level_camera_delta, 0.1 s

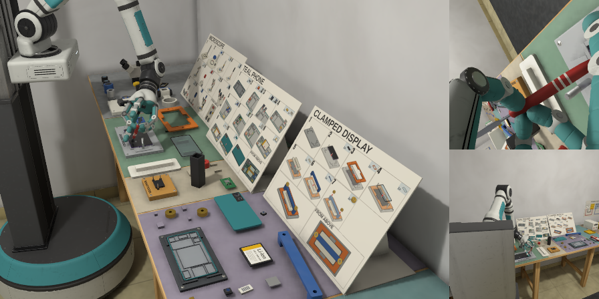R -296 650 1417, -13 57 -81, 94 33 8, 7, tips 0 -13 131, 90 -29 145, 7 8 132, -7 8 131, -90 -29 145. Base. Camera 747, 0 46 89, 100 1 0

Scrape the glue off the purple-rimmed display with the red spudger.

R490500526500500500493t500513491i500500500m497484486r506485484l500500500 B500500500
